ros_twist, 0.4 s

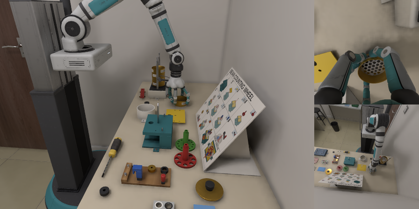R 548 78 28, 0 0 -100, 95 31 0, 88, tips 0 -14 147, 22 -8 146, 42 57 146, -42 58 145, -23 -8 146. Base. Camera 517 -1007 525, -6 90 -44, 100 6 -1

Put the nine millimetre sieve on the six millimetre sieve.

twist: {linear: {x: 0.000, y: -0.001, z: 0.062}, angular: {x: 0.00, y: 0.00, z: 0.00}}
gripper: {position: 0.073}
thumb: {thumb_x: 0.000, thumb_y: 0.000, thumb_z: 0.000}
index: {index_x: 0.000, index_y: 0.000, index_z: 0.000}
middle: {middle_x: 0.000, middle_y: 0.000, middle_z: 0.000}
ring: {ring_x: 0.000, ring_y: 0.000, ring_z: 0.000}
little: {little_x: 0.000, little_y: 0.000, little_z: 0.000}
cmd_vel: {linear: {x: 0.000, y: 0.000}, angular: {z: 0.000}}
